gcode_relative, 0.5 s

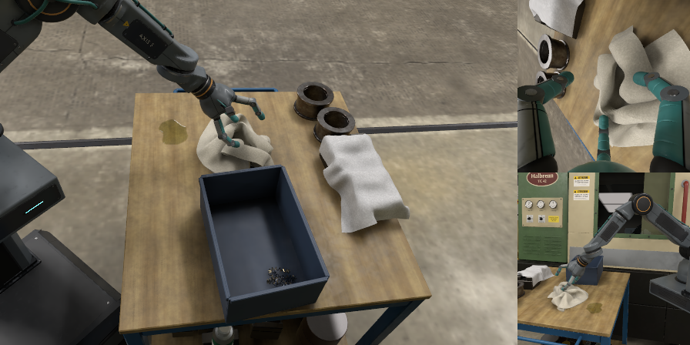R 392 613 911, 51 43 -75, -58 -48 -66, 95, tips 0 -57 147, 48 28 147, -48 28 146. Camera 833 -54 1641, -32 58 -75, 80 59 11

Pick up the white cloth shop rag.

G91 G1 X5.2 Y1.5 Z-35.8 A-0.3 B0.0 C0.0 S80.4
M100 (thumb) 0.0 4.9 0.0
M100 (index) -5.5 -2.7 -0.1
M100 (middle) 7.3 -3.5 -0.1
